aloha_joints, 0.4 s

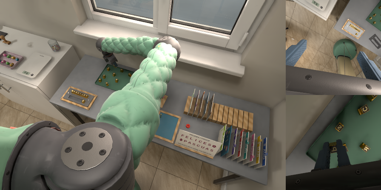R joints 69 18 -103 72 64 -70 117, 860 -42 848, 12 -16 -98, -81 -59 0, 15. L joints 114 69 -100 112 102 -98 44, 678 425 1416, 0 0 -100, 0 -100 0, 110. Torso joints 914. Base. Camera 46 -337 1783, 51 7 -85, 7 -100 -4
[1.997, 1.204, -1.751, 1.963, 1.788, -1.710, 0.761, 1.00, 1.212, 0.322, -1.798, 1.256, 1.123, -1.226, 2.044, 0.14, 0.914, 0.000, 0.000, 0.000]

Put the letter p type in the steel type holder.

[1.996, 1.204, -1.751, 1.962, 1.787, -1.710, 0.759, 1.00, 1.261, 0.344, -1.866, 1.458, 1.079, -1.183, 1.774, 0.00, 0.915, 0.000, 0.000, 0.000]
